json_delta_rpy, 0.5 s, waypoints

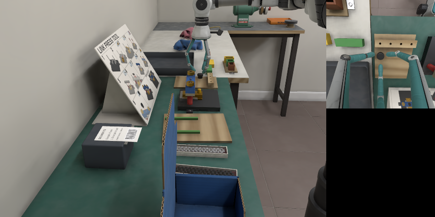R 441 -577 49, 0 0 -100, 45 89 0, 42, tips 0 -28 199, 23 13 199, -23 13 199. Base. Camera 410 744 480, 14 -89 -43, -99 -15 -2

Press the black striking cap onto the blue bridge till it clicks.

{"arm": {"position": {"x": 0.2, "y": 0.0, "z": -20.8}, "rotation": {"roll": 0.0, "pitch": -0.1, "yaw": 0.5}, "grip": 0.23, "thumb": {"thumb_x": 0.0, "thumb_y": -0.1, "thumb_z": 0.0}, "index": {"index_x": 0.0, "index_y": 0.1, "index_z": -0.1}, "middle": {"middle_x": -0.1, "middle_y": 0.0, "middle_z": 0.0}}, "base": {"forward": 0.0, "left": 0.6, "turn_left": 0.0}}
